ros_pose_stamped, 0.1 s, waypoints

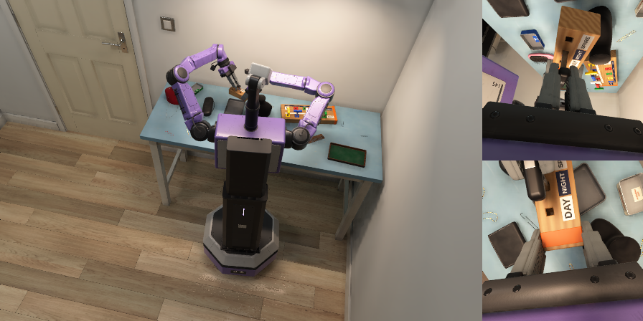R 450 40 982, 24 41 -88, 87 -50 0, 49. L 478 109 1034, -29 -51 -81, 87 -50 0, 13. Base. Camera -1232 4 2455, 63 2 -78, 7 -100 4
right_pose: {position: {x: 0.4503, y: 0.0404, z: 0.9817}, orientation: {x: -0.840, y: -0.486, z: -0.211, w: 0.121}}
right_gripper: {position: 0.0495}
left_pose: {position: {x: 0.4785, y: 0.1085, z: 1.0344}, orientation: {x: 0.823, y: 0.476, z: -0.268, w: 0.156}}
left_gripper: {position: 0.0131}
base: {forward: 0.0000, left: 0.0000, turn_left: 0.000}

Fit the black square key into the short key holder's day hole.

right_pose: {position: {x: 0.4501, y: 0.0407, z: 0.9812}, orientation: {x: -0.840, y: -0.486, z: -0.210, w: 0.119}}
right_gripper: {position: 0.0395}
left_pose: {position: {x: 0.4785, y: 0.1085, z: 1.0544}, orientation: {x: 0.823, y: 0.476, z: -0.268, w: 0.156}}
left_gripper: {position: 0.0003}
